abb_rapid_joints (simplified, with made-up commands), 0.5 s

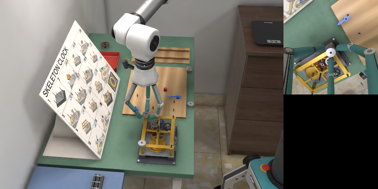R joints 102 15 -109 66 -76 78 35, 631 6 71, -1 0 -100, -98 -21 1, 32, tips 0 -22 199, 19 11 199, -19 11 199. Torso joints 304. Base. Camera 770 931 946, -10 -76 -65, -99 15 -2
MoveAbsJ [101.7,15.2,-108.7,65.5,-76.3,78.2,35.4], v10, fine, tool0;
g_MoveTo 31.6;
Set_thumb [0.0,-22.3,198.9];
Set_index [19.2,11.2,199.2];
Set_middle [-18.8,11.5,199.0];
Set_torso [303.7];
Set_base [0.0,0.0,0.0];

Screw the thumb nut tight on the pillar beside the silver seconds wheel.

MoveAbsJ [100.0,15.9,-105.4,65.9,-79.2,79.8,-36.8], v30, fine, tool0;
g_MoveTo 32.2;
Set_thumb [0.0,-22.8,199.7];
Set_index [19.5,11.2,199.1];
Set_middle [-19.8,11.5,199.0];
